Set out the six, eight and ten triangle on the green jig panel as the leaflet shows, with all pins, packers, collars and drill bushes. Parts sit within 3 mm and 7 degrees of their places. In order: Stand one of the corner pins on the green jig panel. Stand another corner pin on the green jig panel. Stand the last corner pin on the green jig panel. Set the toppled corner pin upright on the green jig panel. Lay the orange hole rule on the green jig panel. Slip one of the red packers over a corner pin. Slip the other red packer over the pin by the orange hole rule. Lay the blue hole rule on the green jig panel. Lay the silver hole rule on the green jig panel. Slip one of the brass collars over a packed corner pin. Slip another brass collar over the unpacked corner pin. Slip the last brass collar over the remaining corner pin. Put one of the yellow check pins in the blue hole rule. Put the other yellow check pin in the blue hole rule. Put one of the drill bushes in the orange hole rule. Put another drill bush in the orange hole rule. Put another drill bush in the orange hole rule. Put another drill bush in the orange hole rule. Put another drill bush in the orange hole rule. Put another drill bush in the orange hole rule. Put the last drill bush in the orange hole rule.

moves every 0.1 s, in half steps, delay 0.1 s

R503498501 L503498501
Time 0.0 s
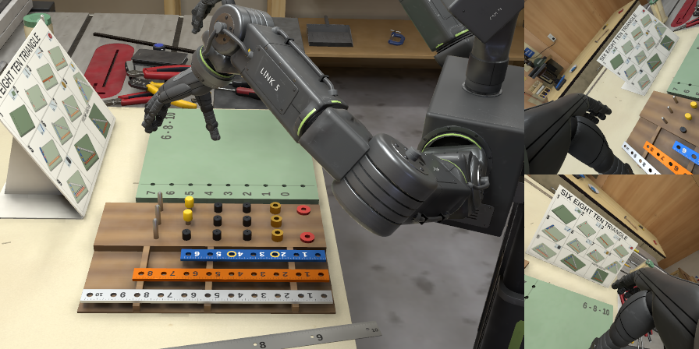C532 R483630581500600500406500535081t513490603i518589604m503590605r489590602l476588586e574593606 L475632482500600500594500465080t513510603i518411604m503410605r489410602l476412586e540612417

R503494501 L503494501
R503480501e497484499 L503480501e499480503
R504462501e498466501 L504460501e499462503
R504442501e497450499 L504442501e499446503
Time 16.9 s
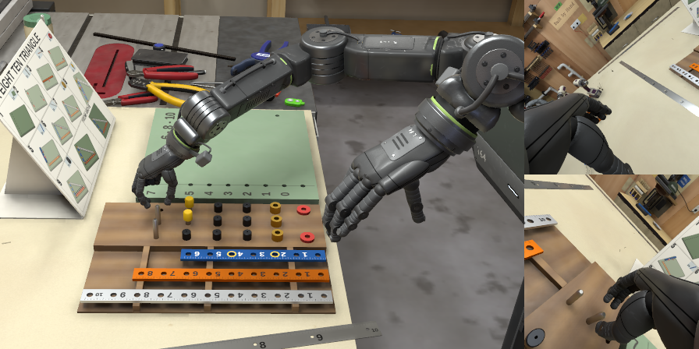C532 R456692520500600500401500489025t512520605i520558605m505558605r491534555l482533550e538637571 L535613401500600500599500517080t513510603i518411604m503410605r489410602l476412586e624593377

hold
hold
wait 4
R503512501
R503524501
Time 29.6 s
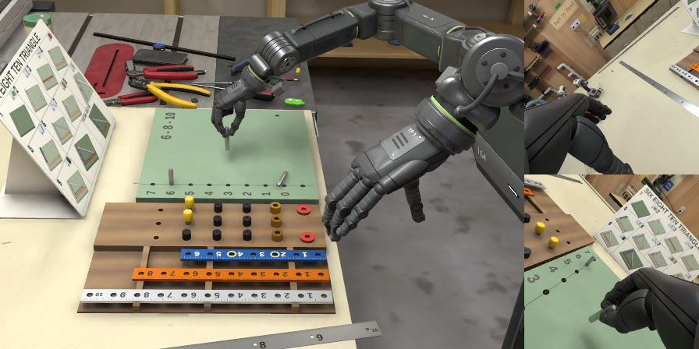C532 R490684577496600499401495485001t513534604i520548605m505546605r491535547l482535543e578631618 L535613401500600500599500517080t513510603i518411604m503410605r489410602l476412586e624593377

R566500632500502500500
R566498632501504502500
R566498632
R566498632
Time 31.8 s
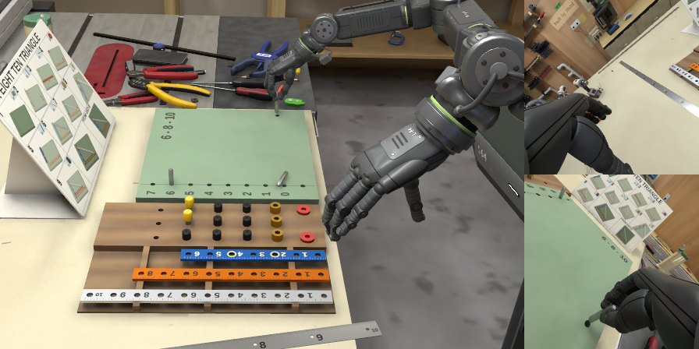C532 R518691634494600499401494489001t513534604i520548605m505546605r491536547l482535542e614630625 L535613401500600500599500517080t513510603i518411604m503410605r489410602l476412586e623593377

hold
R503500501
R505502503
R505504503
R505506503
R504508501
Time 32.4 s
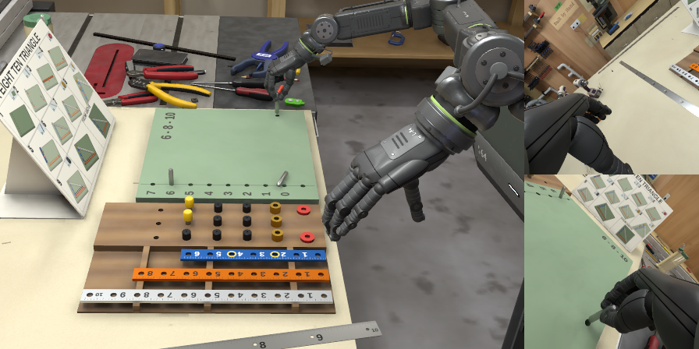C532 R518691634494600499401494489001t513534604i520548605m505546605r491536547l482535542e614630625 L535613401500600500599500517080t513510603i518411604m503410605r489410602l476412586e623593377

R502510499
R502512499
R502512499
R502512499
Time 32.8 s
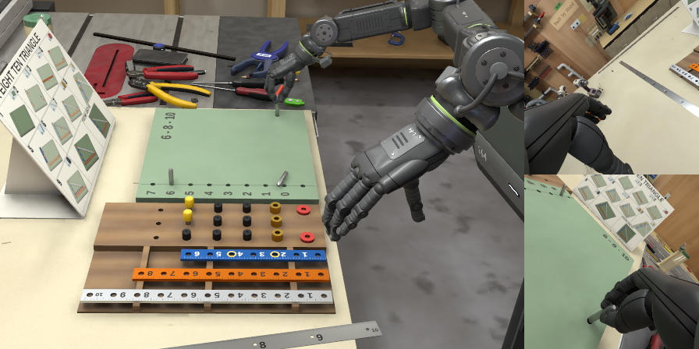C532 R518693634494600499401494489001t513534604i520548605m505546605r491536547l482535542e613630625 L535613401500600500599500517080t513510603i518411604m503410605r489410602l476412586e623593377

R504510499
R502510499
R501510497
R501510497
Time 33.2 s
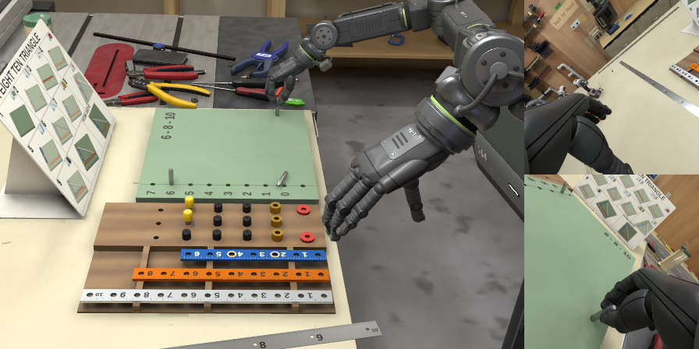C532 R518695635494600499401494489001t513534604i520548605m505546605r491536547l482535542e613631625 L535613401500600500599500517080t513510603i518411604m503410605r489410602l476412586e623593377

R502510499
R502508499
hold
hold
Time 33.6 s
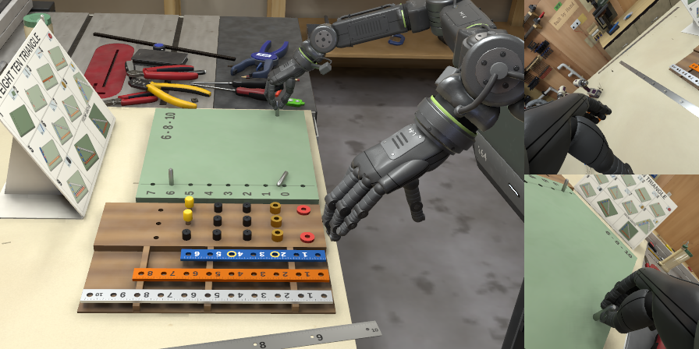C532 R518697634494600499401494489000t513534604i520548605m505546605r491536547l482535542e612631625 L535613401500600500599500517080t513510603i518411604m503410605r489410602l476412586e623593377

hold
Rt499508497i499495498m500495498
Rt500503499i500498499m500498499
Rt500499500i500501500m500501500
Rt500499500i500502500
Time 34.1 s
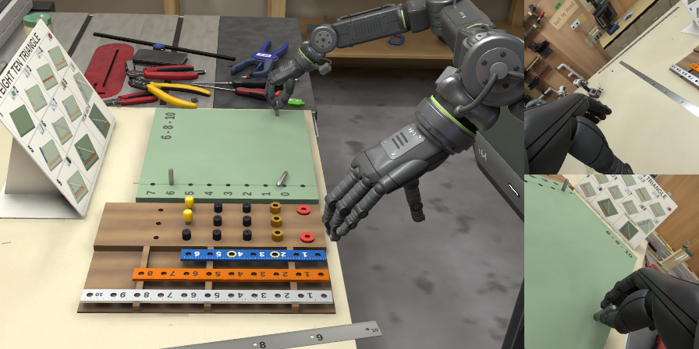C532 R518697634494600499401494489002t513533604i520548605m505546605r491536547l482535542e612631625 L535613401500600500599500517080t513510603i518411604m503410605r489410602l476412586e623593377

Rt500498500i499502500m500502500
R502496499t500498500i500502500m500503500
R502484499t500494500i500505500m500507500r500499501l500500501
R504468499t500491500i500508500m500509500r500498503l500499503
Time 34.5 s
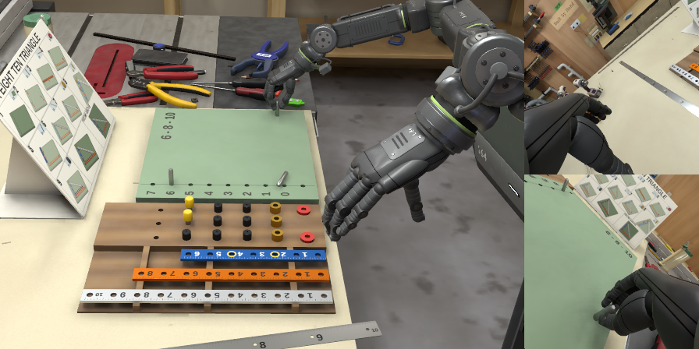C532 R518697634494600499401494489007t513530605i520551605m505549605r491536547l482535543e612631625 L535613401500600500599500517080t513510603i518411604m503410605r489410602l476412586e623593377

R504458499i500506500r500499505l500498505
R504456499l500500503
R502468499r500500502l500500502
R502482499r500500502l500500501
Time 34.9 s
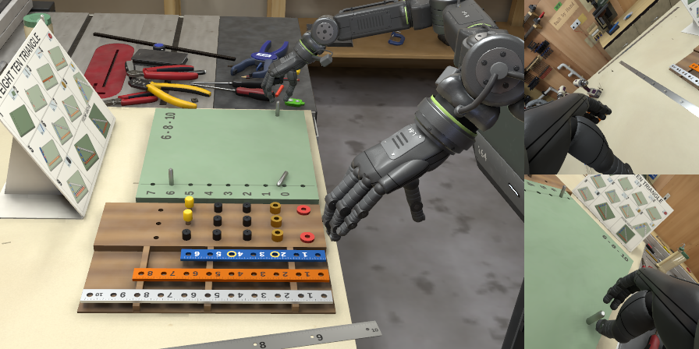C532 R518692634494600499401494489022t513522605i520557605m505557605r492534551l482533547e614630625 L535613401500600500599500517080t513510603i518411604m503410605r489410602l476412586e623593377

hold
Rr500500502l500500501
Rr500500502l501500501
Rl501500501
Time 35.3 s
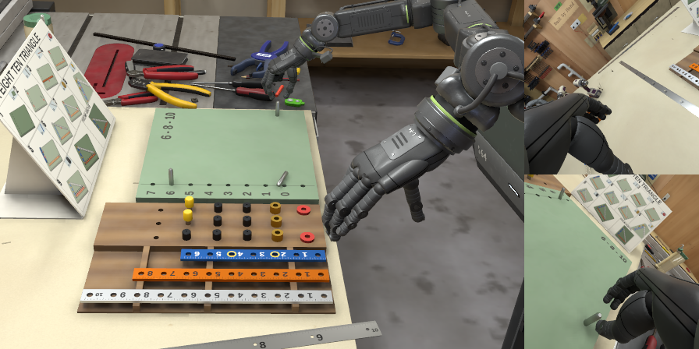C532 R518690634494600499401494489023t513522605i520557605m505557605r492534553l481533548e614630625 L534613401500600500599500517080t513510603i518411604m503410605r489410602l476412586e623593377

Rr500500502l501500501
Rl500500501
Rl500500501
hold
hold
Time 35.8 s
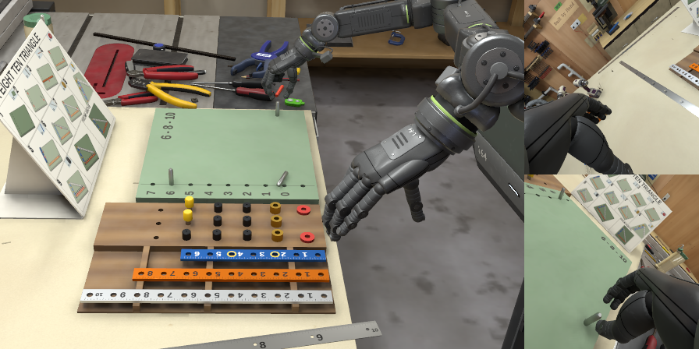C532 R518690634494600499401494489023t513522605i520557605m505557605r492534556l482533549e614630625 L535613401500600500599500517080t513510603i518411604m503410605r489410602l476412586e623593377

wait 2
Rt500497501i500504501m500497498
Rt500488502i498514502m499487489
Rt499477501i497523501m499480475
Rt500473498i495525498m500484465
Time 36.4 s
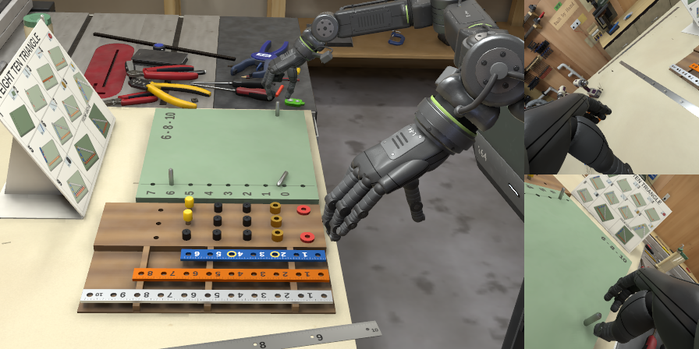C532 R518690634494600499401494489030t513515606i519567607m504548599r492534556l482533550e614630625 L535613401500600500599500517080t513510603i518411604m503410605r489410602l476412586e623593377

Rt500479496i495518496m501492472
Rt500488497i495509497m501500484
Rm501500493
Rt500498500i499502499m500500496
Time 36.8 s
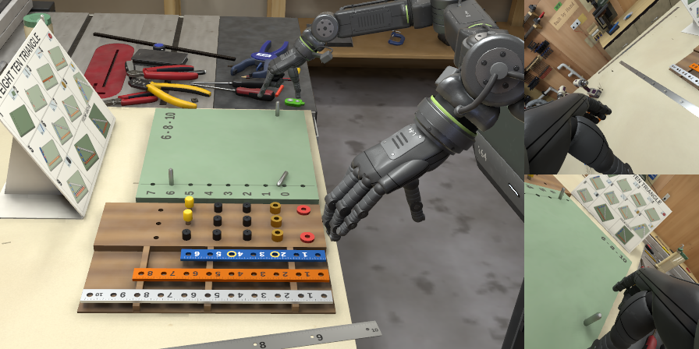C532 R518690634494600499401494489059t512490603i513588604m505537565r492534556l482533550e614630625 L535613401500600500599500517080t513510603i518411604m503410605r489410602l476412586e623593377

hold
R503498497t500502501i500498501
R502496480501502502500t500508501i500494500
R503492459500506500500t501510498i500489493e510496499
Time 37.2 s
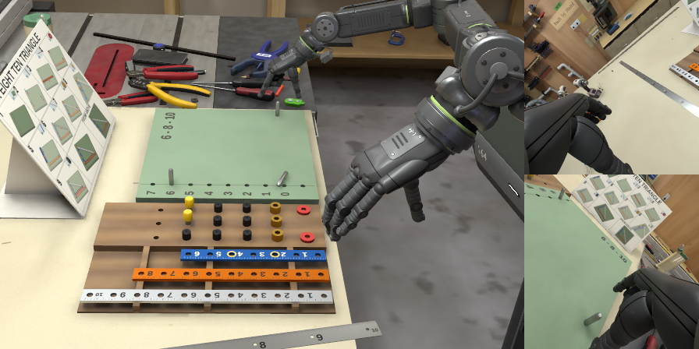C532 R518690634494600499401494489058t512490604i513586605m505537562r492534556l482533550e614630625 L535613401500600500599500517080t513510603i518411604m503410605r489410602l476412586e623593377

R504492423500514500500t500512493i500488489e513494502
R507494393499520498500t500512487i500489487e508492499
R506496370499524496500t500511488i501490492e498492501
R507498361499526496500t500511493i501489497e486498502
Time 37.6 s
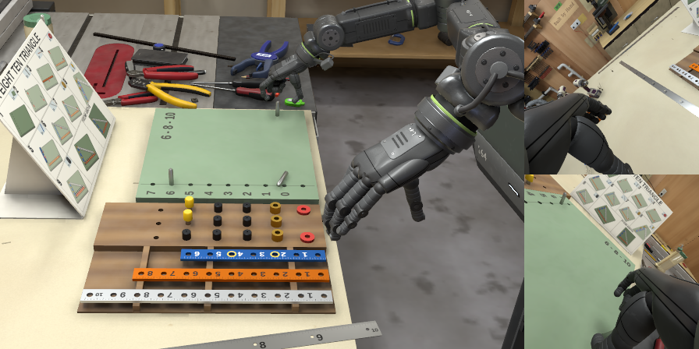C532 R518689624494600500400494495037t513504598i513571595m505537562r492534556l482533550e616629625 L535613401500600500599500517080t513510603i518411604m503410605r489410602l476412586e623593377

R508498356499528496500t501510497i501490499e470504504
R506498357499530498500t501509500i500495500e452506501
R506496357499530498500t500503500i500496500e434508498
R506498357499530498500e414508494
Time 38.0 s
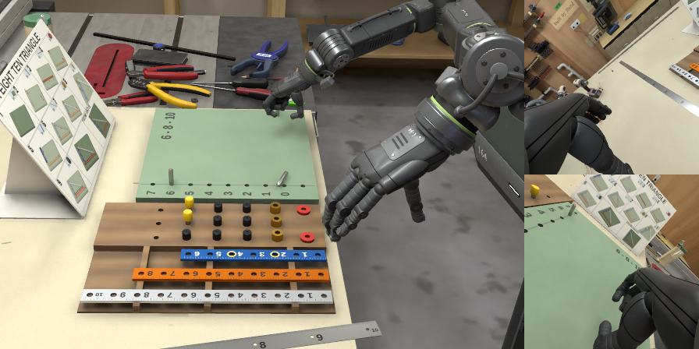C532 R519689601497600500401497510019t514517591i514560592m505537562r492534556l482533550e613629625 L535613401500600500599500517080t513510603i518411604m503410605r489410602l476412586e623593377

R506498359499530498500e393510489
R507504361499530498500t501503500i500499500
R508518375499528498500
R506534395499524498500
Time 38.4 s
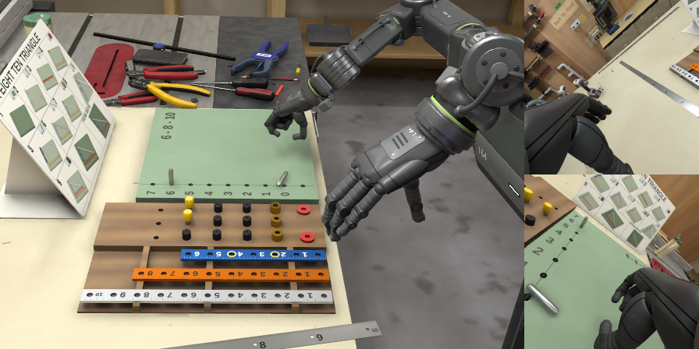C532 R520689578498600501404498527016t513518591i514558592m505537562r492534556l482533550e597630624 L535613401500600500599500517080t513510603i518411604m503410605r489410602l476412586e623593377

R504548429t500501499i501497499m500500499r500500499
R503552459499508498500i500500499m500500501r500499500
R503538484t500501500i500501500m500500501
R504520494
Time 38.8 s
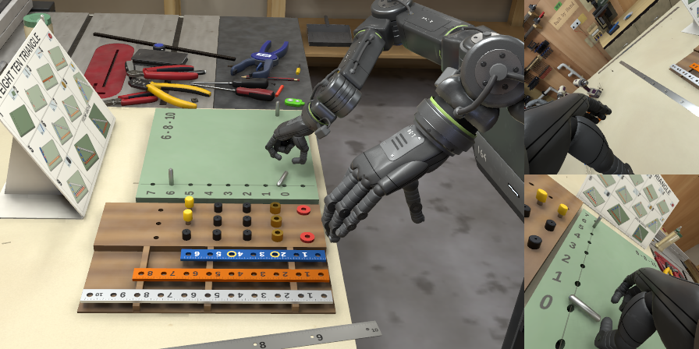C532 R520697564500600501407499537013t514521590i515556591m505536562r492534555l482533550e581634619 L534613401500600500599500517080t513510603i518411604m503410605r489410602l476412586e623593376

hold
Rr500501500
Rm500500499
hold
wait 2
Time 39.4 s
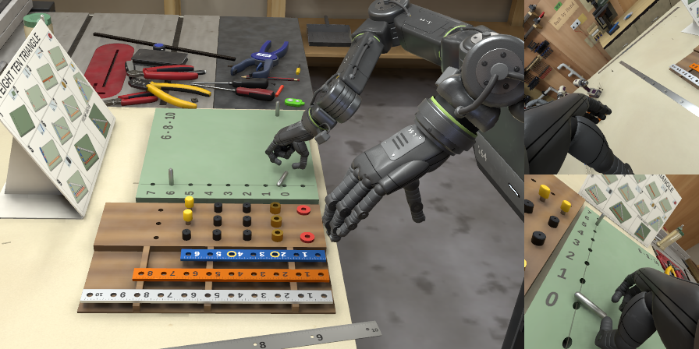C532 R521699563500600501407500537013t514522591i514558592m505537562r492534556l482533550e579634618 L535613401500600500599500517080t513510603i518411604m503410605r489410602l476412586e623593376

R501500504
hold
hold
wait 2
R503516501498498501500
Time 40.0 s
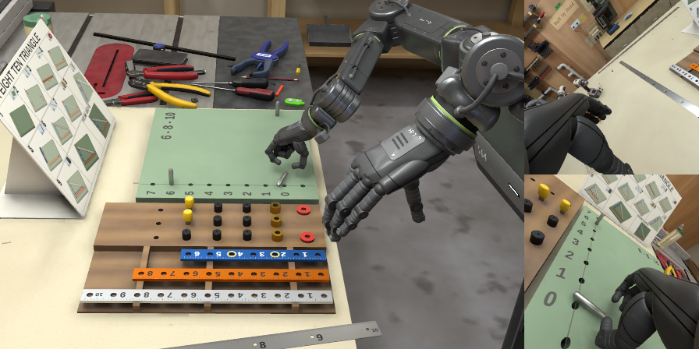C532 R521699564500600501407500537013t514522591i514558592m505537562r492534556l482533550e579634618 L535613401500600500599500517080t513510603i518411604m503410605r489410602l476412586e623593376

R501532502498494501500
R501538502e492504496
R500532500t500503500i500497500
R500520500498498501500t500505500i500495500
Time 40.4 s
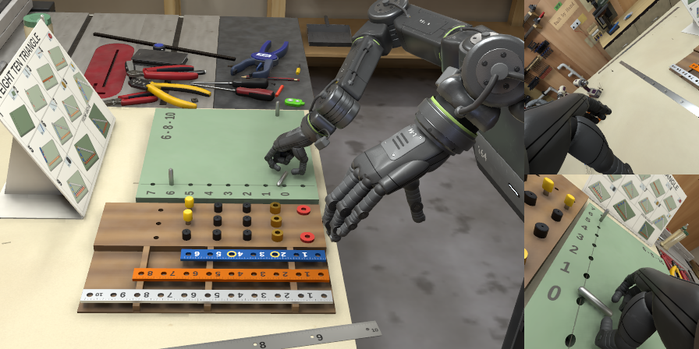C532 R520704564500600500406500535013t514522591i514558592m505537562r492534556l482533550e579635618 L535613401500600500599500517080t513510603i518411604m503410605r489410602l476412586e623593376

hold
Ri500495500
Ri500495500
hold
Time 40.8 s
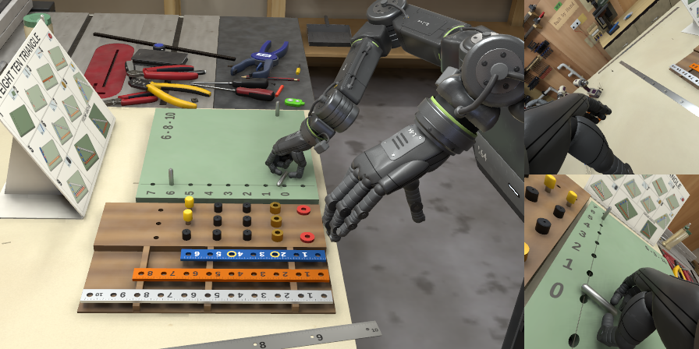C532 R520705564500600499406500534005t514526591i515552592m505536562r492534556l482533550e579635618 L535613401500600500599500517080t513510603i518411604m503410605r489410602l476412586e623593377

Rt500502499i500495500
Rt500502500i500495501
Rt500503500
Rt500500499i500499499
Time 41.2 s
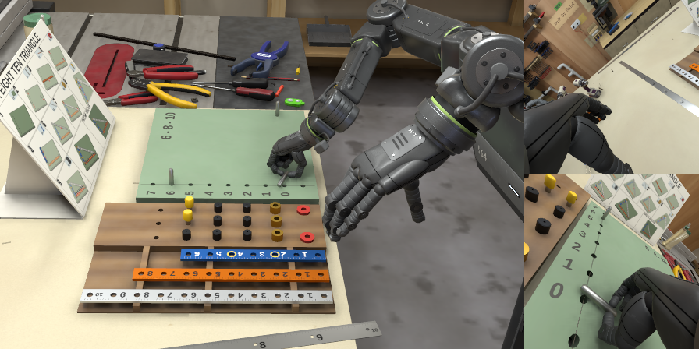C532 R520705564500600499406500534002t514528591i515547592m505536562r492534556l482533550e579635618 L535613401500600500599500517080t513510603i518411604m503410605r489410602l476412586e623593377

Rt501503498i501498498m500500499r500500498l500500499
Rt501505497i501496497m500500497l500500498
R502498499r500500497l501500498
R502490499t501505498i501495498m500500497l501501498
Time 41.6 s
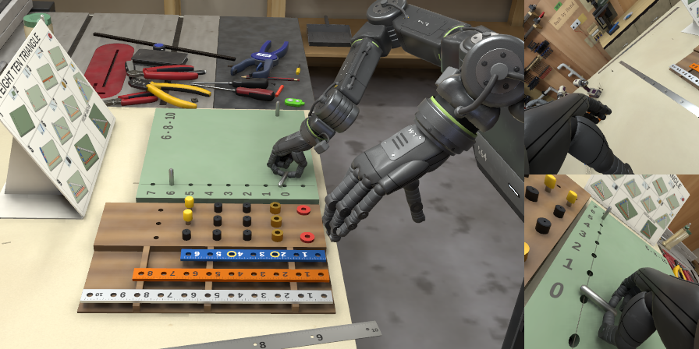C532 R520706564500600499406500534001t515528590i516547591m505536560r492534554l482533548e579635618 L535613401500600500599500517080t513510603i518411604m503410605r489410602l476412586e623593377

R502478499m500500497r500500498l501501498
R503462501r500500498l500500498
R503452501t500505498i500495498m500500497r500500498l500500498
R503454501r500500498l500500498
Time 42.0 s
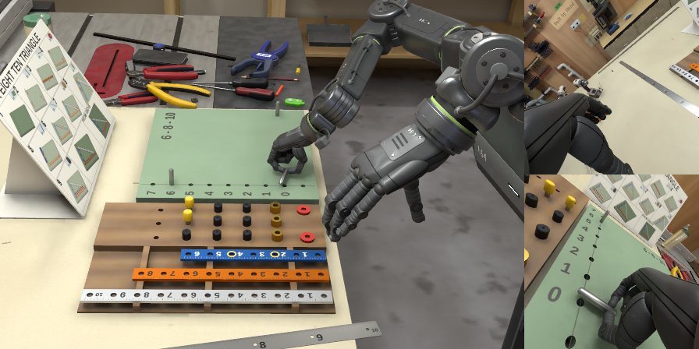C532 R520702564500600499406500534000t515529590i516546591m505536557r492534551l482534546e579635618 L535613401500600500599500517080t513510603i518411604m503410605r489410602l476412586e623593377

R502462499502496499500
R502472499504490501500t501506498m500500498r500500498l500500498
R499478498505482503500
R501480497508470506500
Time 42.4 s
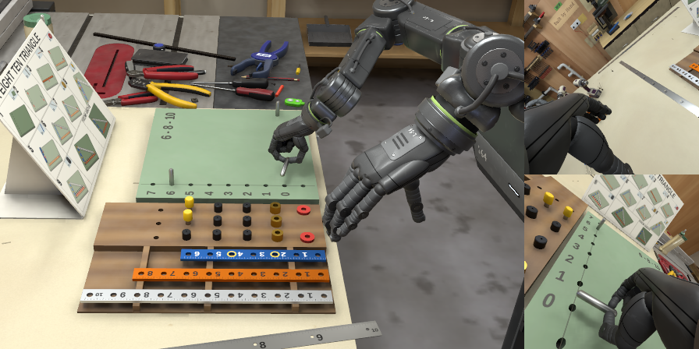C532 R520696564500600501405499531000t514529590i516546592m505537554r492534549l482534544e581633619 L535613401500600500599500517080t513510603i518411604m503410605r489410602l476412586e623593377

R501482496511462507500i501494497m500501499r500501499l500501499
R503484495511456509500
R501484496513454508500
R501484496513452508500
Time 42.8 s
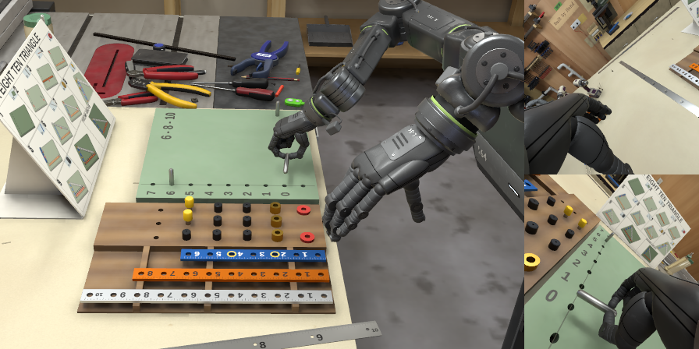C532 R520693563495600506401495511000t514529590i516546592m505537553r492535548l482535543e585632621 L535613401500600500599500517080t513510603i518411604m503410605r489410602l476412586e623593377

R500484494513452508500r499501499
R500484494513452508500
R500484494511452509500
R500484494511452509500
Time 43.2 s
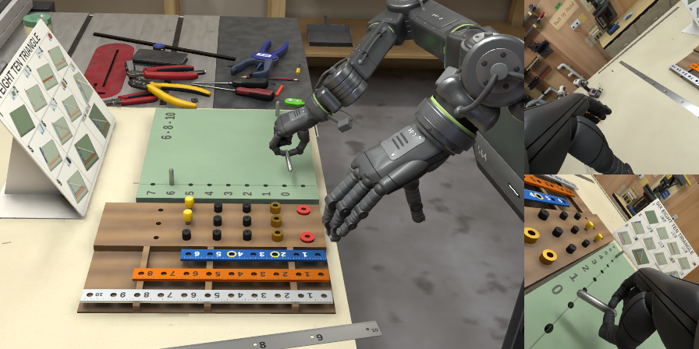C532 R519691562488599512402490483000t514529590i516546592m505537553r491536547l482535543e589632622 L535613401500600500599500517080t513510603i518411604m503410605r489410602l476412586e623593377

R500486494513452508500
R498486492513452508500
R497488490513452506500
R497488490513452506500
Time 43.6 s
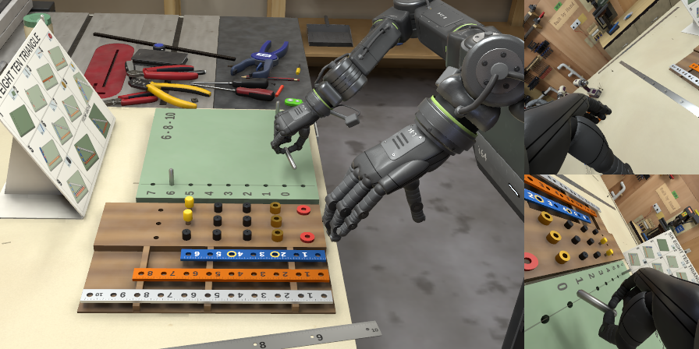C532 R519688561480597515411489456000t514529590i516546592m505537553r491536547l482535543e593631623 L535613401500600500599500517080t513510603i518411604m503410605r489410602l476412586e623593377

R497488490513452508500
R497488490511452509500
R497488490511452509500
R496490489513452508500
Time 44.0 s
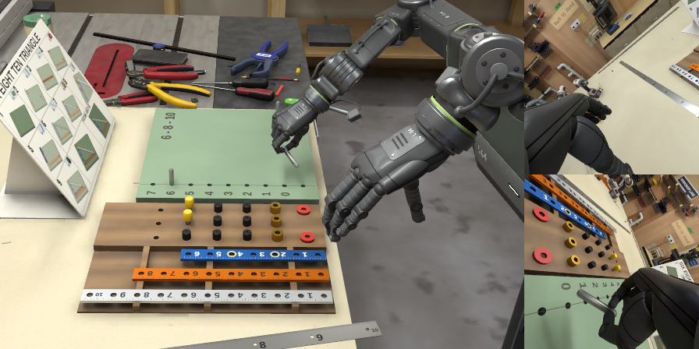C532 R518687560472595515427489433000t514529590i516546592m505537553r491536547l482535543e595631624 L535613401500600500599500517080t513510603i518411604m503410605r489410602l476412586e623593377

R494492489513452508500
R494492489513452508500
R494492489513452508500
R494492489513452508500
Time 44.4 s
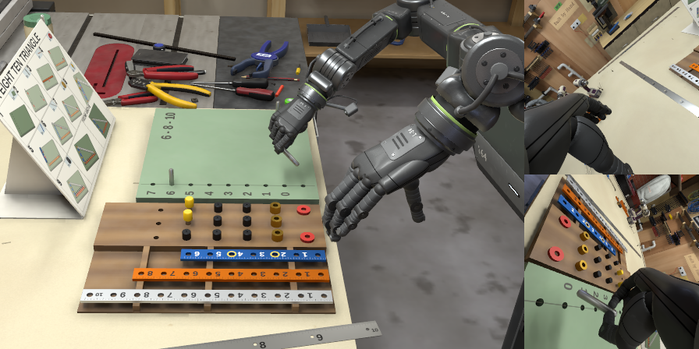C532 R516686558465593514445492417000t514529590i516546592m505537553r491536547l482535543e595630623 L535613401500600500599500517080t513510603i518411604m503410605r489410602l476412586e623593377

R494492489513452508500
R494494489511454509500
R494494489511458507500
R494494487508468506500
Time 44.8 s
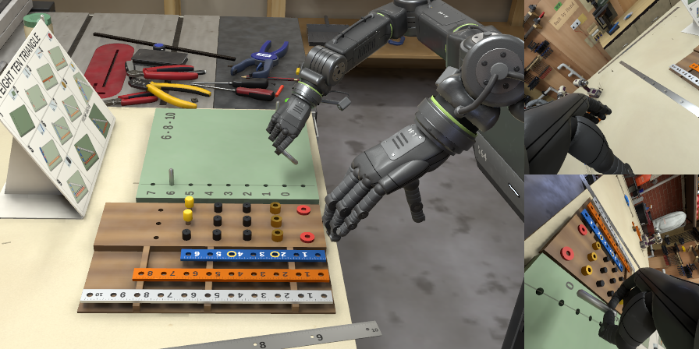C532 R515684556457590510472497404000t514529590i516546592m505537553r491536547l482535543e593630623 L535613401500600500599500517080t513510603i518411604m503410605r489410602l476412586e623593377

R494496489506478504500
R495502491504488507500
R497510497504496511500
R498518501504500524500
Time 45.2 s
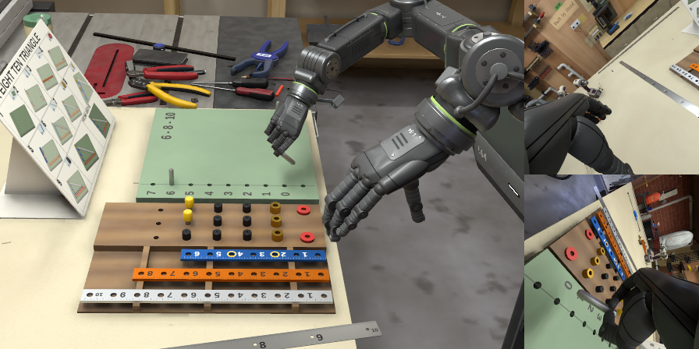C532 R513684554454588507484500401000t514529590i516546592m505537553r491536547l482535543e590631622 L535613401500600500599500517080t513510603i518411604m503410605r489410602l476412586e623593377

R499520503505500534500
R501520502507500542500
R502520499506500544500
R502520499506500544500
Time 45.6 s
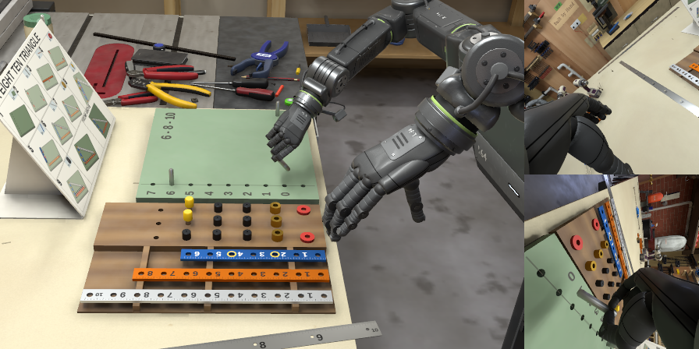C532 R512687555438578510484500401000t514529590i516546592m505537553r491536547l482535543e592631623 L535613401500600500599500517080t513510603i518411604m503410605r489410602l476412586e623593377

R501522497505498542500
R501520497505498534500
R499518498504498526500
R499510498
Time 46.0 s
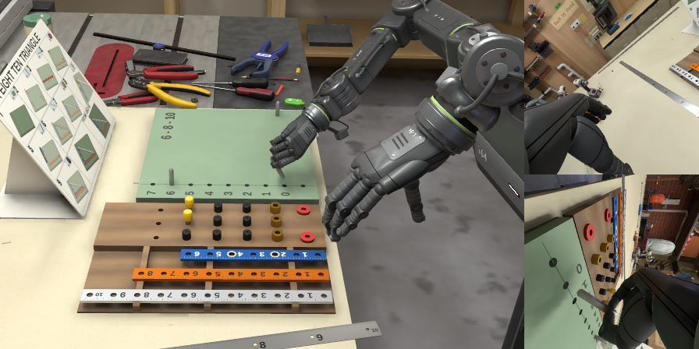C532 R511691555422562512484500401000t514529590i516546592m505537553r491536547l482535543e593632623 L535613401500600500599500517080t513510603i518411604m503410605r489410602l476412586e623593377

hold
hold
hold
hold
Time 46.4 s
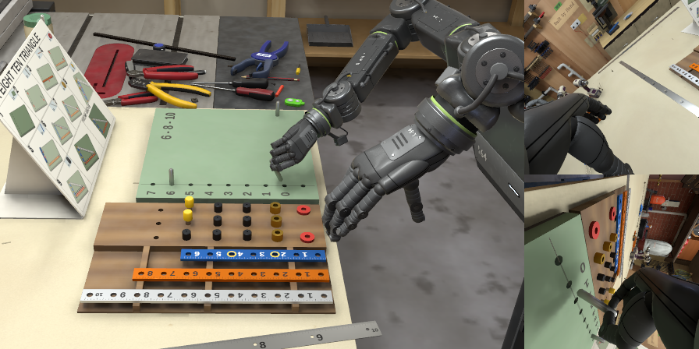C532 R511692554420558512485500401000t514529590i516546592m505537553r491536547l482535543e593633623 L535613401500600500599500517080t513510603i518411604m503410605r489410602l476412586e623593377

R503500501
R506502500
R508504499
R513506500
R513508500
R511510501
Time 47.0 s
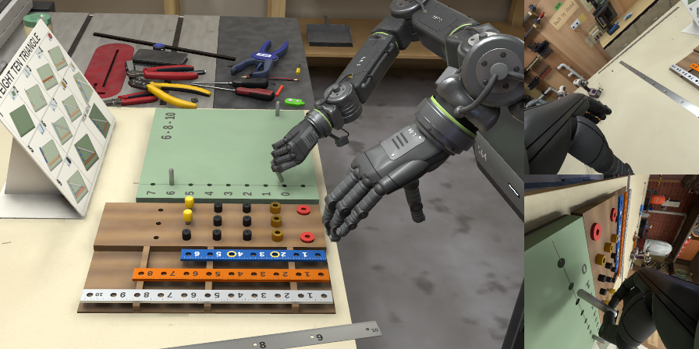C532 R512692554420558513485500401000t514529590i516546592m505537553r491536547l482535543e593633623 L535613401500600500599500517080t513510603i518411604m503410605r489410602l476412586e623593377

R506512500t501505499i501494496
R504512499
R504512499
hold
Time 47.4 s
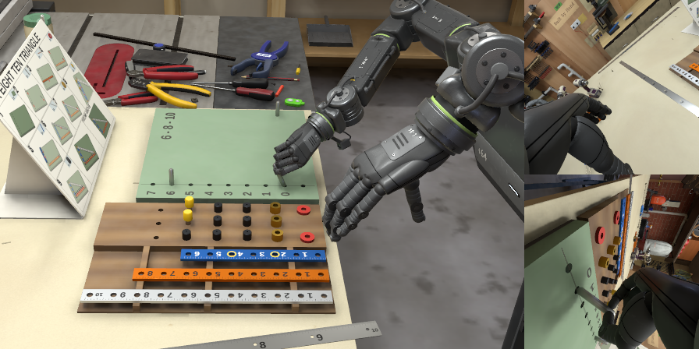C532 R513694554420558513485500401000t515529591i516546592m505537553r491536547l482535543e593633623 L535613401500600500599500517080t513510603i518411604m503410605r489410602l476412586e623593377

R502504499
R502502499
hold
hold
